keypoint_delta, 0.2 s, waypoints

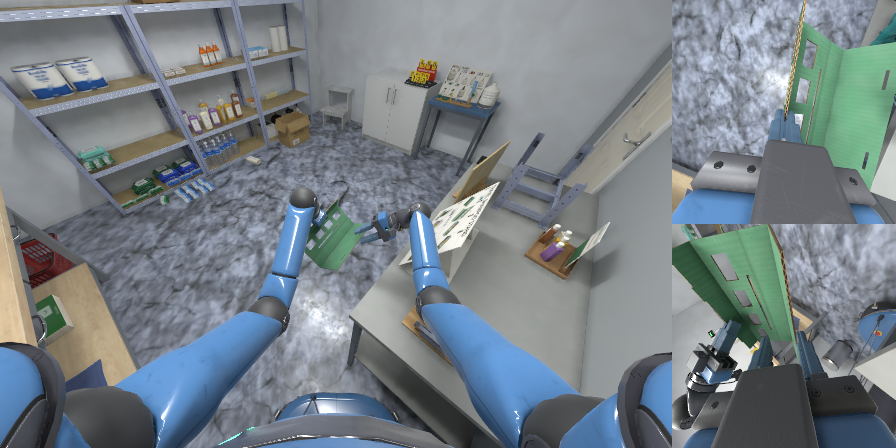R 94 652 541, -82 57 3, 52 78 -34, 36. L -73 625 585, 9 89 45, 83 18 -53, 2. Base. Camera 1601, 0 74 68, 100 0 0

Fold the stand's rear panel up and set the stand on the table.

R520487499500499500500499500 L500500500496499502504501497 B500500500
